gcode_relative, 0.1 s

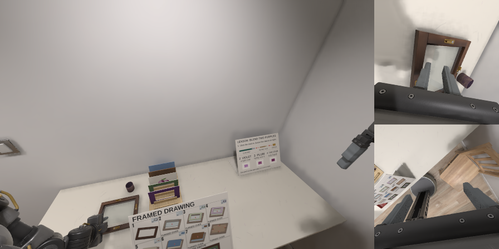R 452 -379 564, 0 0 -100, 0 -100 0, 110. L 300 503 45, 52 26 -82, 72 38 58, 26. Base. Head 14 32. Camera 137 22 822, 82 21 -53, 25 -97 0

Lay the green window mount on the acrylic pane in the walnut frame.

T2 G91 G1 X-4.5 Y-2.7 Z1.6
